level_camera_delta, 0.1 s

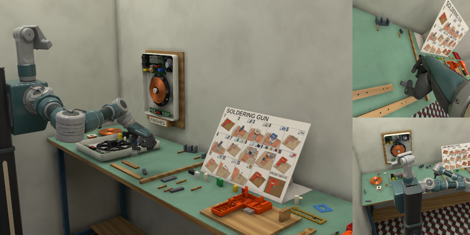R -147 520 1637, 0 100 1, 100 0 6, 13, tips 18 27 106, 18 67 108, 7 44 74, -10 40 66, -21 39 59. Base. Camera 605, 0 22 98, 100 1 0

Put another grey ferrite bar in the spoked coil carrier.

R503517453499488498501t500500500i500501499m500500500r500500499l500500500 B500500500
